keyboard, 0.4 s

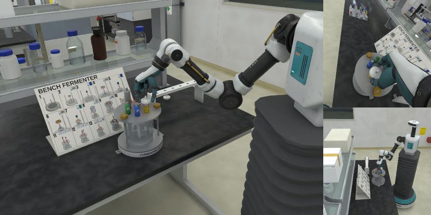R -82 481 995, 0 98 -21, -100 0 0, 23, tips 16 20 124, 15 71 125, 7 45 63, -10 43 56, -22 42 51. Base. Camera 710, -2 46 89, 100 4 0

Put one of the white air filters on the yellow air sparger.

> z8 thumb 0 -11 1 index 1 11 1 middle 0 0 2 ring 0 -1 1
